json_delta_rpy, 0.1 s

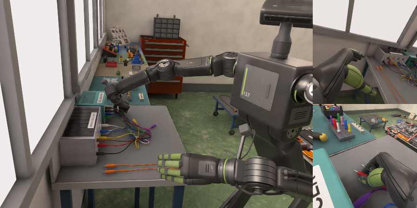R 462 -634 15, 14 -44 -89, -96 -29 0, 1, tips 17 36 126, 16 61 126, 6 43 74, -10 40 66, -21 39 60. L 526 162 191, -2 -85 -53, -96 17 -23, 96, tips 15 12 123, 21 -106 124, 4 -106 125, -13 -107 122, -28 -104 102. Base. Camera 872 684 602, -42 -83 -36, -90 42 6

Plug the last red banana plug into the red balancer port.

{"right": {"position": {"x": -0.1, "y": 0.1, "z": 1.1}, "grip": 0.00, "thumb": {"thumb_x": 1.0, "thumb_y": 5.1, "thumb_z": -2.3}, "index": {"index_x": 0.8, "index_y": -3.9, "index_z": -1.7}}, "left": {"position": {"x": 0.3, "y": -0.5, "z": -0.1}}}
